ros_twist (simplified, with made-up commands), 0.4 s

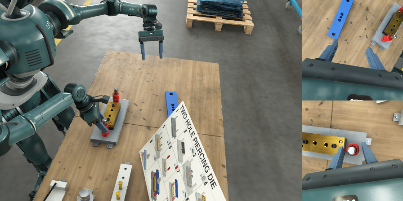R 443 -89 79, 38 25 -89, 55 -84 0, 46. L 495 297 204, 30 -44 -84, -82 -57 1, 74. Base. Camera 876 -784 925, -24 71 -66, 93 37 6

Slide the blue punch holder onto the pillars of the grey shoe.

right_twist: {linear: {x: -0.002, y: 0.000, z: 0.039}, angular: {x: 0.00, y: 0.00, z: 0.00}}
right_gripper: {position: 0.046}
left_twist: {linear: {x: 0.177, y: -0.084, z: -0.124}, angular: {x: 0.04, y: 0.02, z: -0.22}}
left_gripper: {position: 0.074}
cmd_vel: {linear: {x: 0.000, y: 0.000}, angular: {z: 0.000}}
